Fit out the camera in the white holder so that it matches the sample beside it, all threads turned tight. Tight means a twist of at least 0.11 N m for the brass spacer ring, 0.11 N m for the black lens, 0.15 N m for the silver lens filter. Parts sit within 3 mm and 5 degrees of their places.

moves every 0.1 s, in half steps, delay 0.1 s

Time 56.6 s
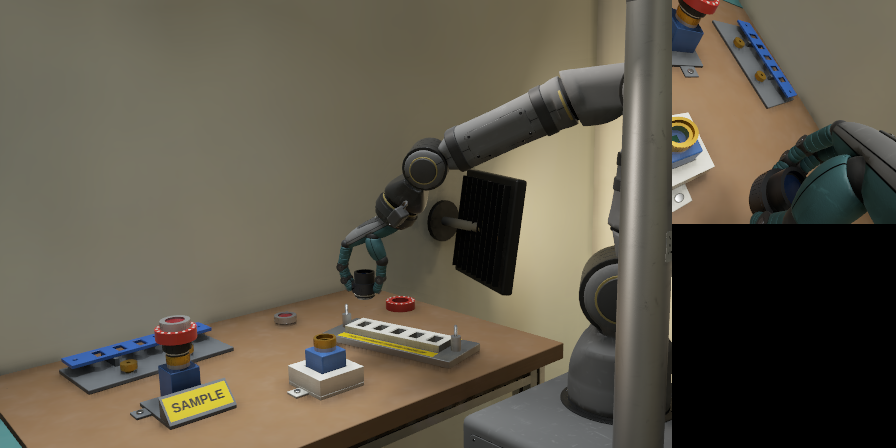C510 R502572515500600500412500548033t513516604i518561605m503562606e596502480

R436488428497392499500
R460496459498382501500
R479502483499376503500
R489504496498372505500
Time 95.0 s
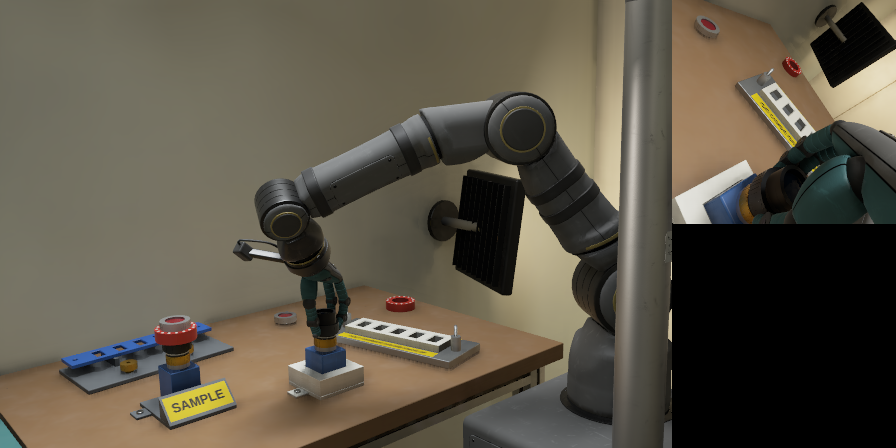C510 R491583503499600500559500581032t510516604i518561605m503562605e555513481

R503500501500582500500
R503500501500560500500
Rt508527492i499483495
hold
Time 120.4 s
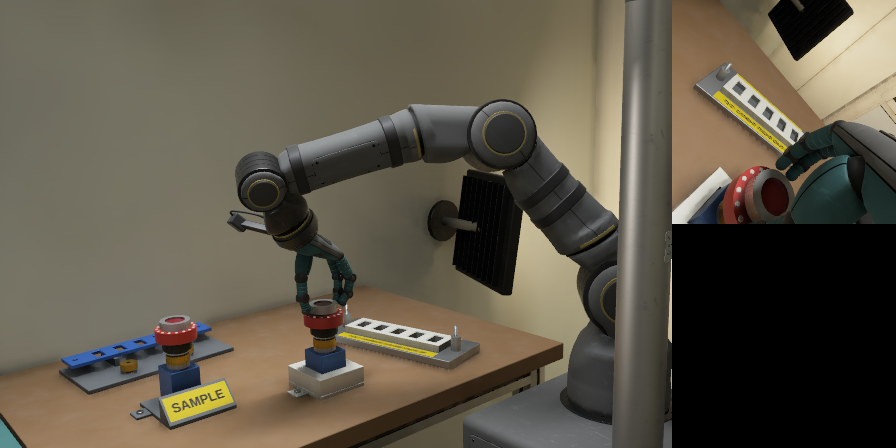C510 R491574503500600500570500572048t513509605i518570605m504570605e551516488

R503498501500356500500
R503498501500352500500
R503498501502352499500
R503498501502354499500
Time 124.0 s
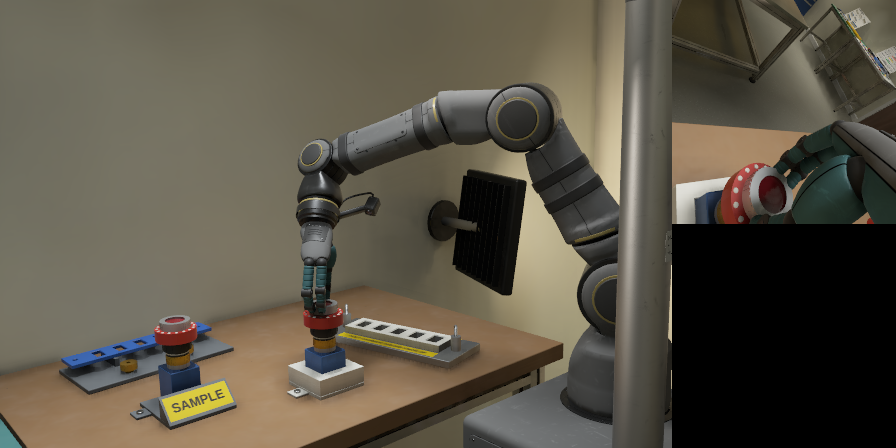C510 R491574503501600501459501409033t512514604i518561605m503559604e566508493

R503498503501642502500
R503498503501630502500
R503498501501612502500
R503498501499594503500
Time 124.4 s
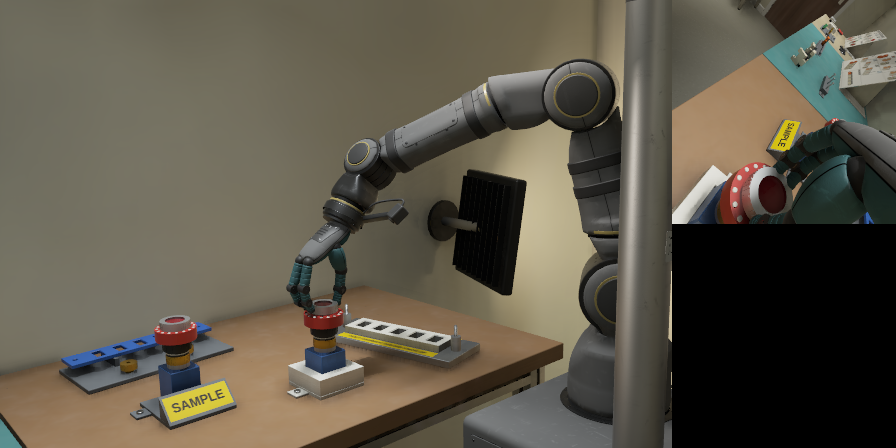C510 R491574503501600500409501460033t512514604i518561605m503559604e581503486

R501498502499580503500
R501498502501570502500
R500498500501564502500
R501498502501560502500
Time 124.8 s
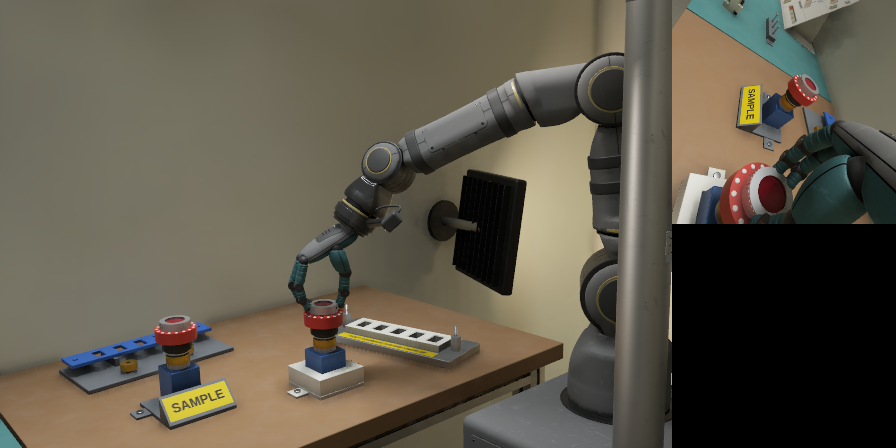C510 R491574503500600500400500500033t512515604i518561605m503559604e588502483

R501498502501560502500
R501498502500558500500
R500498500500558500500
R500498500500558500500
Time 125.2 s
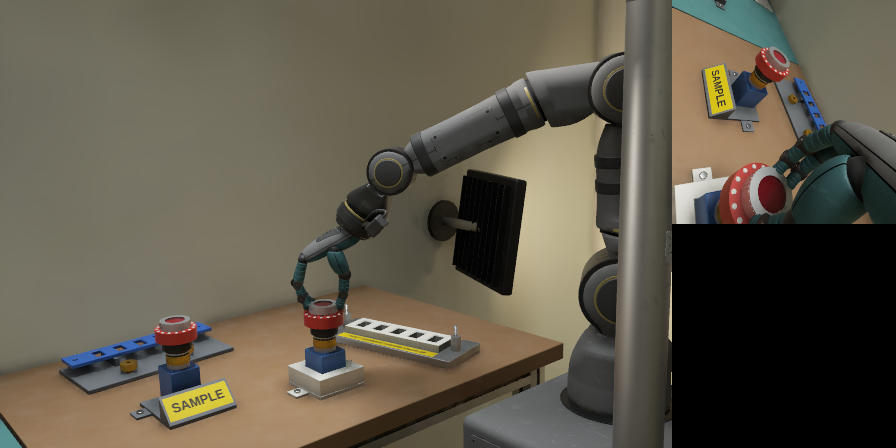C510 R491574503500600499405500532033t512514604i518561605m503559604e589502481

R501498502500558500500
R501498502500560500500
R501498502500562500500
R500498500503568501500
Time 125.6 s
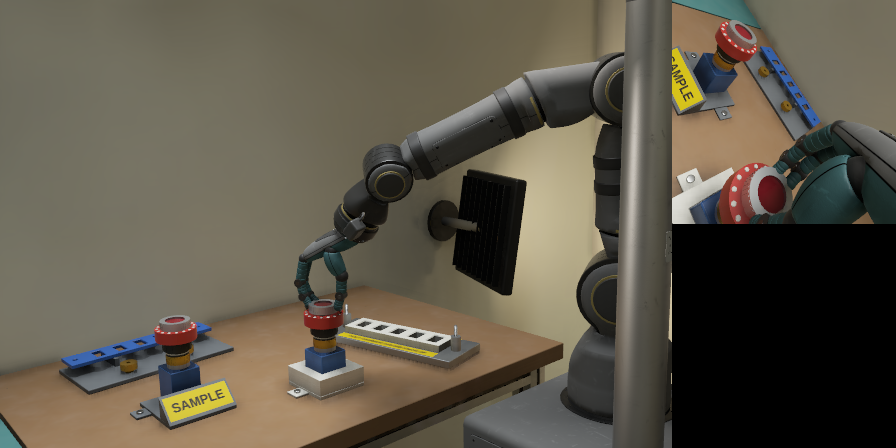C510 R491574503501600499420501560033t512514604i518561605m503559604e588502480

R500498500503574501500
R501500502500588500500
R501500502500606500500
R501498502500624500500
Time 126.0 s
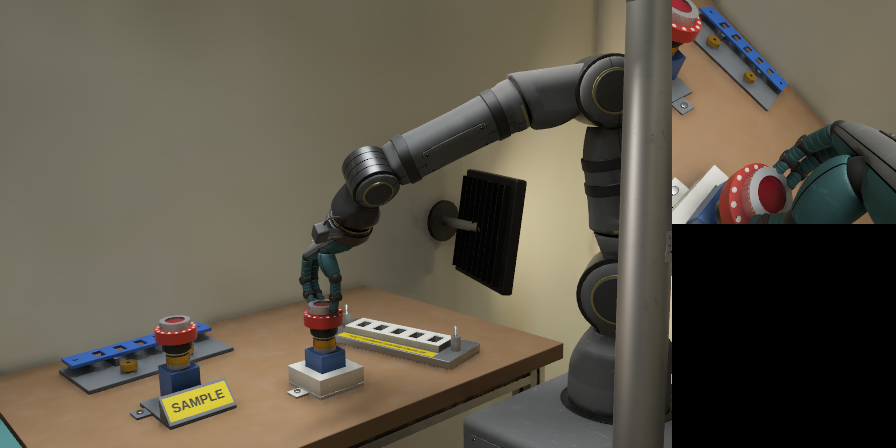C510 R491574503500600499455501589033t512514604i518561605m503559604e580503483

R500498500502636499500
R500500500502640499500
R502500499502636499500
R504500500502614499500t501511499i499493499m501497500
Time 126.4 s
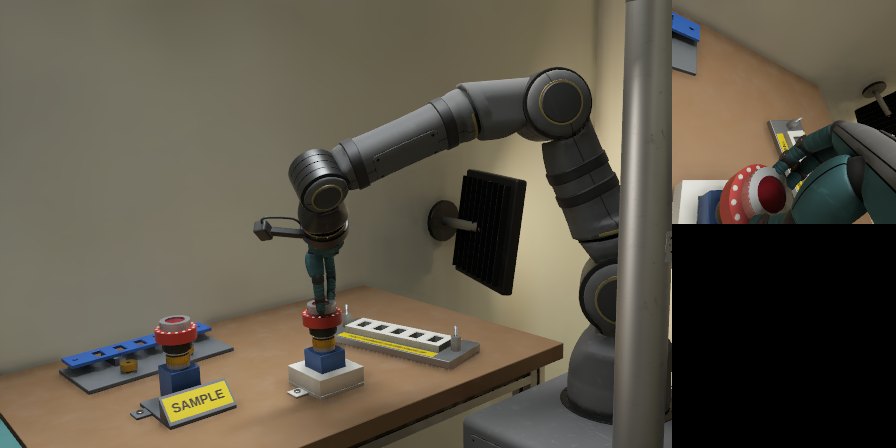C510 R491574503499600500527501596033t512514604i518561605m503559604e563508487

R504500500501578497500t501500500i500499500m500499500
R503500501499542498500t500499500i500501500m500501500
R502500499499518498500t500499500i500502500m500502500
Rt500499500i500502500m500502500
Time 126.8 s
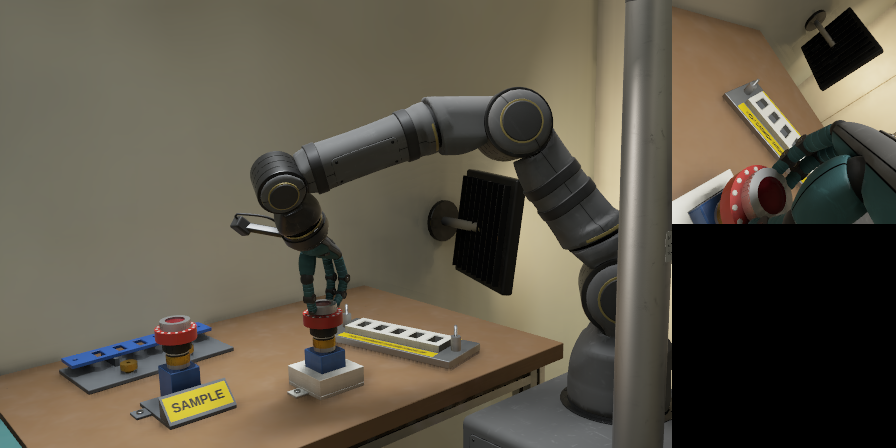C510 R491574503500600500558500582037t512512605i518563605m503561605e555513488

Rt501498500i500503500m500503500
R501498502t501495500i500506500m500507500
Rt501496500m500507500
Rt500498500
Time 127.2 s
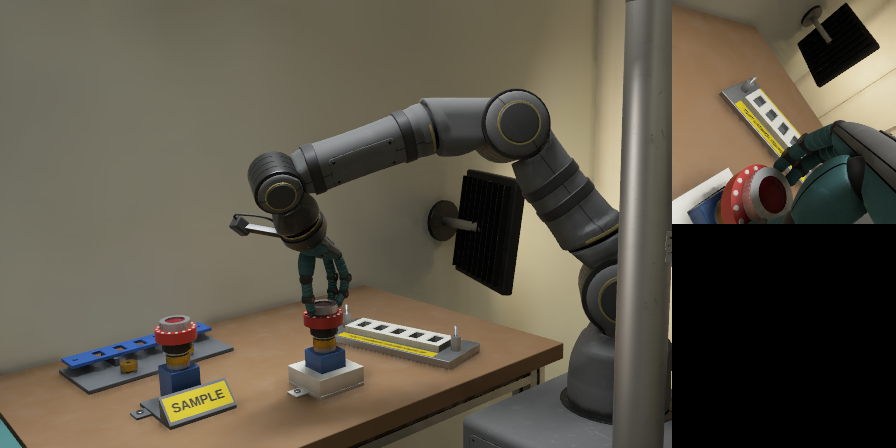C510 R491574503500600500558500581047t513508605i518569605m503567605e555513488

R501500502500494500500i499501500
R501500502500466500500t500501500
R501500502498430501500
R502498504498394501500
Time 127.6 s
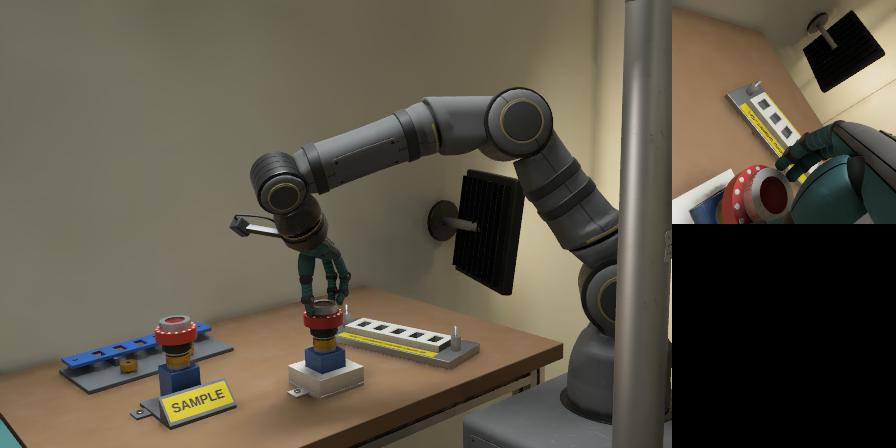C510 R491574503500600500551500586048t513508605i518570605m503569605e556512488

R502498504500372500500
R501498502500360500500
R503498501502356499500
R503498501500360500500
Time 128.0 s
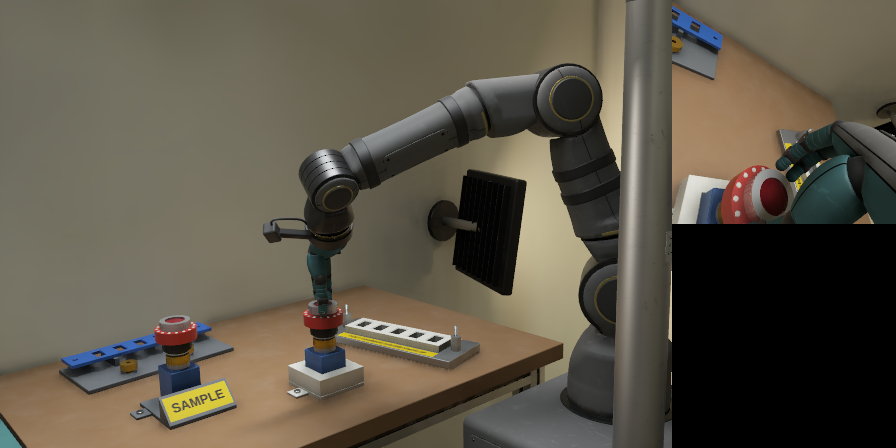C510 R491574503501600499475501597048t513509605i517570605m503569605e575504484

R503498501501368502500
R501498502499382503500
R499496503499394503500
R499496503499404503500
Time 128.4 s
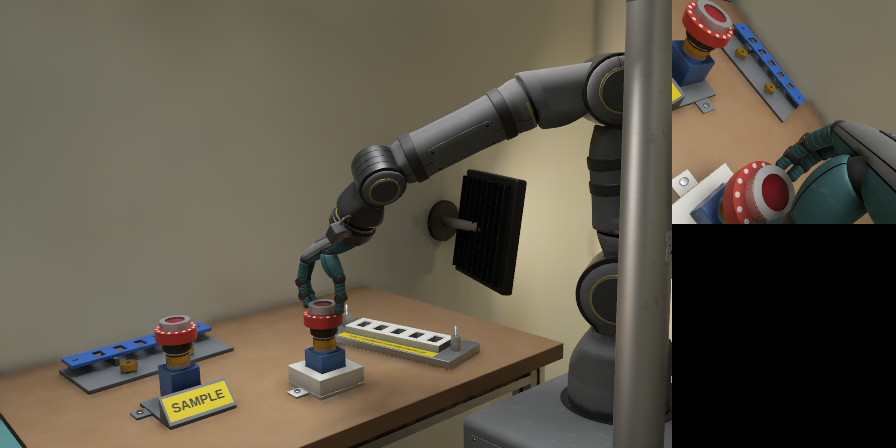C510 R492574502502600499419502559048t513509605i517570605m503569605e587502480

R498496505500408504500
R498496505500408504500
R500498504501406502500
R497498503501400502500
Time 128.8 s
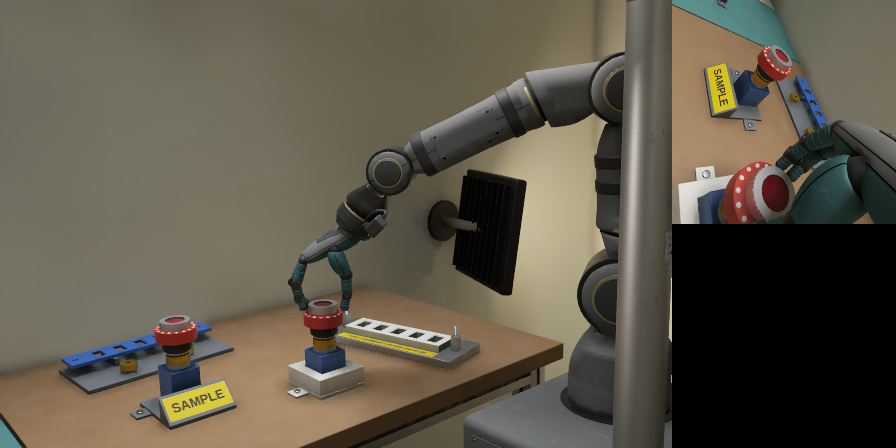C510 R492574503501600500402501519048t513509605i517570605m503569605e589502481

R496496502499390503500
R496496502499376503500
R498496501497364503500
R498498501497356503500
